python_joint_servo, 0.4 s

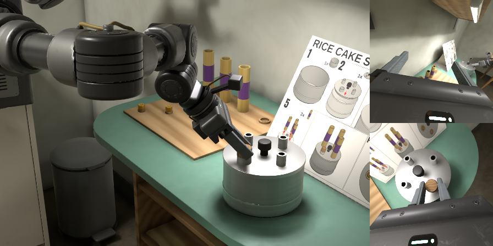R joints 114 69 -120 128 -65 -36 -22, 517 -453 136, 63 -18 -76, -27 -96 0, 29. L joints 54 56 -27 137 -44 -25 -82, 538 192 361, 75 -66 -7, -66 -75 -3, 110. Torso joints 693. Camera 54 -1461 734, 28 85 -44, 95 -32 -1
right.servo_j([1.997, 1.206, -2.092, 2.238, -1.143, -0.634, -0.377])
right.gripper.move(0.029)
left.servo_j([0.935, 0.980, -0.470, 2.385, -0.767, -0.437, -1.424])
left.gripper.move(0.110)
torso.move(0.693)

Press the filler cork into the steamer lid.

right.servo_j([2.013, 1.204, -2.084, 2.241, -1.171, -0.606, -0.365])
right.gripper.move(0.000)
left.servo_j([0.935, 0.980, -0.471, 2.385, -0.767, -0.438, -1.424])
